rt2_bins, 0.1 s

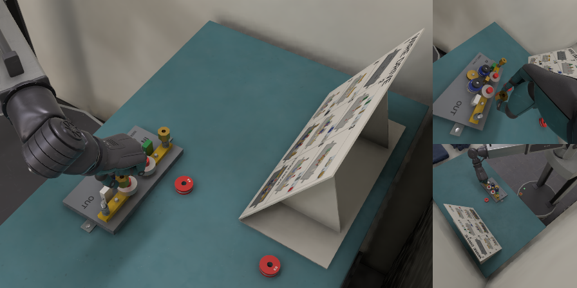R 732 -104 107, 1 0 -100, -4 100 0, 4, tips 15 29 121, 16 63 122, 7 33 70, -8 29 64, -17 31 57. Base. Camera 1230 -417 890, -41 48 -77, 75 66 1

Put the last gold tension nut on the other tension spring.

0 126 119 127 128 127 141 255 128 128 128 128 128 128 128 128 128 128 128 128 128 128 128 128 128 128
